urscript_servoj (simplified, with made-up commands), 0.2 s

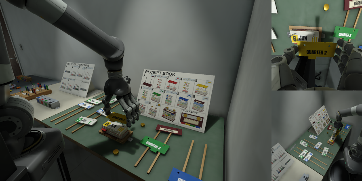R joints 52 -3 -8 130 -18 61 43, 236 -317 137, -1 -2 -100, -48 -88 2, 121, tips 0 -72 176, 30 71 179, 0 72 178, -30 72 178. Torso joints 623. Base. Camera -286 -435 449, 93 7 -35, 7 -100 -3
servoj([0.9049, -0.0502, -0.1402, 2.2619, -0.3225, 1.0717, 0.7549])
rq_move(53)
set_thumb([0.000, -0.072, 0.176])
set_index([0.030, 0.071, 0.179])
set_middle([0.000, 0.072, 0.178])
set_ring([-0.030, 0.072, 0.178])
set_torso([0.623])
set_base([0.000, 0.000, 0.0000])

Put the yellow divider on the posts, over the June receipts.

servoj([0.8508, -0.0543, -0.0878, 2.2780, -0.3034, 1.0709, 0.8498])
rq_move(78)
set_thumb([0.000, -0.068, 0.177])
set_index([0.030, 0.069, 0.179])
set_middle([0.000, 0.068, 0.179])
set_ring([-0.030, 0.070, 0.179])
set_base([0.000, 0.000, -0.0001])
